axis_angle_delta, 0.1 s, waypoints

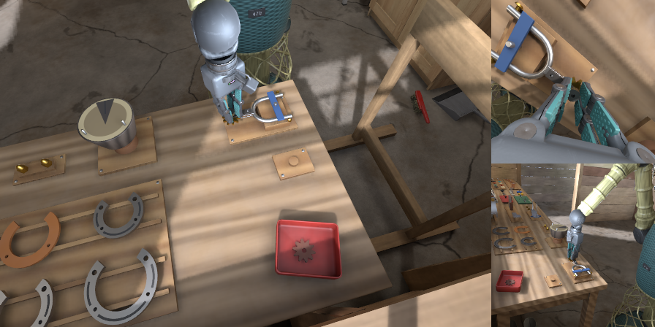R 620 -166 922, 0 1 -100, 44 -90 -1, 18. Base. Camera 1060 -191 1452, -46 6 -88, 20 98 -4

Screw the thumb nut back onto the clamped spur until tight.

position: 0.0 0.0 0.0; rotation: -0.04 0.01 -1.00 11.9; gripper: 0.0
base: 0.0 0.0 0.0
